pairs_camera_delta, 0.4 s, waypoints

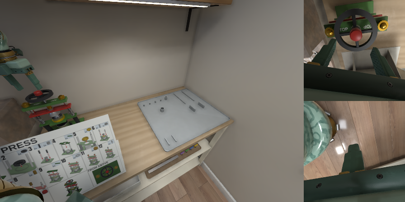R 306 814 517, 11 67 73, 91 -36 19, 0. L -569 -65 476, 0 79 62, 99 -6 9, 72. Base. Head 20 38. Camera 1425, 0 -79 -62

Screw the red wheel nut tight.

R: position x=+0 y=+0 z=+0 | L: position x=+39 y=+47 z=-60 rotation rx=-0.5 ry=+0.0 rz=+0.0 grip=+38 | base forward=+0 left=+0 turn_left=+0.0
